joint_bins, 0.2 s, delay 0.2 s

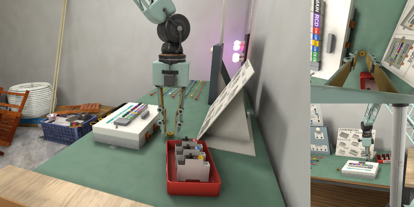R joints -37 58 81 0 41 120, 765 548 892, 0 0 -100, 99 13 0, 34. Torso joints 223. Base. Camera 937 -92 1202, -32 89 -31, 94 34 0

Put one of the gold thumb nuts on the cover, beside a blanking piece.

128 128 128 128 128 129 48 128 128 128 128
